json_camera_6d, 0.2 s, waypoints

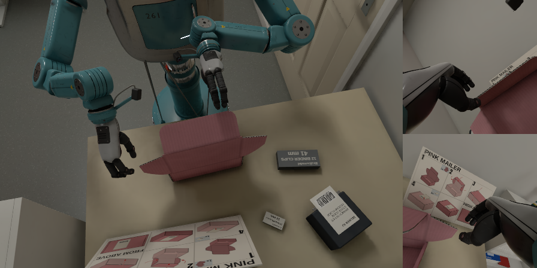R -185 74 749, 29 51 81, -12 86 -50, 30, tips 15 24 124, 21 69 126, 4 70 126. L 42 -80 737, 22 96 17, -12 -15 98, 30, tips 15 -24 125, 21 -69 126, 4 -69 125. Base. Camera 916, -8 -45 -89
{"right": {"position": [-0.185, 0.074, 0.749], "rotation": [0.950, -0.050, -0.309, -0.117, 0.860, -0.497], "gripper": 0.030, "thumb": [0.015, 0.024, 0.124], "index": [0.021, 0.069, 0.126], "middle": [0.004, 0.070, 0.126]}, "left": {"position": [0.042, -0.080, 0.737], "rotation": [-0.969, 0.235, -0.080, -0.117, -0.148, 0.982], "gripper": 0.030, "thumb": [0.015, -0.024, 0.125], "index": [0.021, -0.069, 0.126], "middle": [0.004, -0.069, 0.125]}, "base": [0.000, 0.000, 0.000]}

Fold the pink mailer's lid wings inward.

{"right": {"position": [-0.185, 0.074, 0.749], "rotation": [0.950, -0.049, -0.308, -0.117, 0.860, -0.497], "gripper": 0.030, "thumb": [0.015, 0.024, 0.125], "index": [0.021, 0.069, 0.126], "middle": [0.004, 0.070, 0.126]}, "left": {"position": [0.086, -0.087, 0.716], "rotation": [-0.950, 0.259, -0.176, -0.266, -0.368, 0.891], "gripper": 0.030, "thumb": [0.015, -0.024, 0.125], "index": [0.021, -0.070, 0.126], "middle": [0.004, -0.069, 0.125]}, "base": [0.000, 0.000, 0.000]}
